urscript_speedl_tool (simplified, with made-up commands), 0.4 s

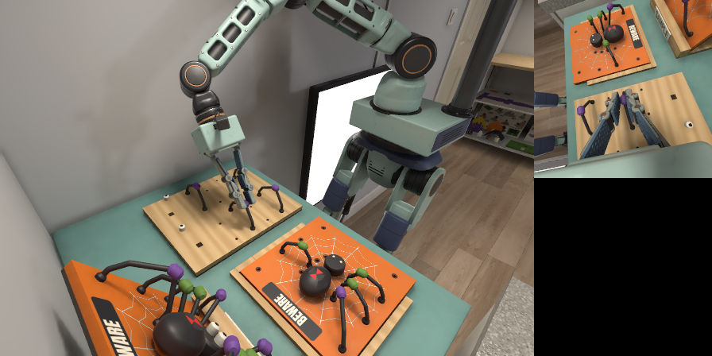R -46 410 513, 38 82 -43, -75 0 -67, 14. Camera 486, 1 57 82, 100 -2 0

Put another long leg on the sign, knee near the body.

speedl(in_tool([0.076, -0.006, -0.081, 0.12, 0.00, -0.17]), a=5)
rq_move(239)
